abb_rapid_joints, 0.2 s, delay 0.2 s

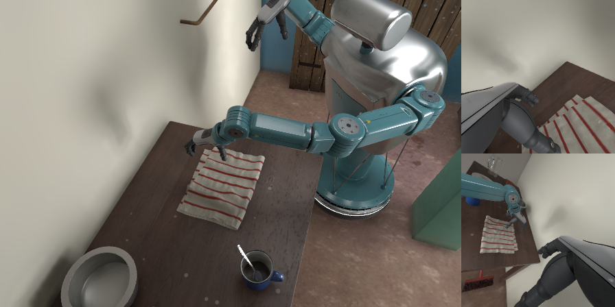R joints 158 36 -77 106 -77 105 -107, 463 -132 346, 0 0 -100, 100 0 0, 96, tips 15 -12 123, 21 106 124, 4 106 125. L joints 118 5 -82 39 94 -63 -9, 760 20 123, 1 -4 -100, -74 67 -3, 88, tips 15 5 124, 21 -99 125, 4 -99 125. Torso joints 88. Camera 925 627 903, -23 -58 -78, -90 43 -5
T_ROB_R: MoveAbsJ [157.6,35.8,-76.9,106.5,-77.0,105.5,-106.7], vmax, fine, tool0;
T_ROB_R: g_MoveTo 96.0;
T_ROB_R: Set_thumb [15.0,-12.0,123.1];
T_ROB_R: Set_index [21.2,105.6,124.3];
T_ROB_R: Set_middle [4.0,106.3,125.3];
T_ROB_L: MoveAbsJ [118.2,5.1,-81.8,38.9,94.4,-62.7,-8.6], vmax, fine, tool0;
T_ROB_L: g_MoveTo 88.4;
T_ROB_L: Set_thumb [15.1,4.8,124.5];
T_ROB_L: Set_index [20.9,-98.5,125.2];
T_ROB_L: Set_middle [4.1,-98.6,125.2];
Set_torso [87.7];

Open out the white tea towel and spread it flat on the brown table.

T_ROB_R: MoveAbsJ [157.6,35.9,-76.9,106.5,-77.0,105.5,-106.7], vmax, fine, tool0;
T_ROB_L: MoveAbsJ [118.2,1.5,-81.5,34.6,94.3,-63.6,-12.2], vmax, fine, tool0;
T_ROB_L: g_MoveTo 88.6;
T_ROB_L: Set_thumb [15.2,5.2,124.6];
T_ROB_L: Set_index [20.8,-98.6,125.2];
T_ROB_L: Set_middle [4.1,-98.7,125.2];
